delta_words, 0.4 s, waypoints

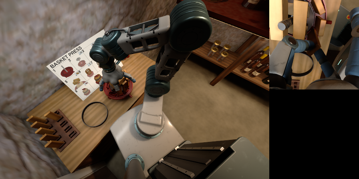R -99 556 328, 9 100 3, 24 0 -97, 5, tips 0 -12 155, 98 0 155, 0 12 156, -97 0 156. Base. Camera 738, 0 88 47, 100 0 0

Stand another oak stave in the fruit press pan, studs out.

R down 10 tipaway 0 close 5t500522486i500500500m500465474r500500500 B500500500
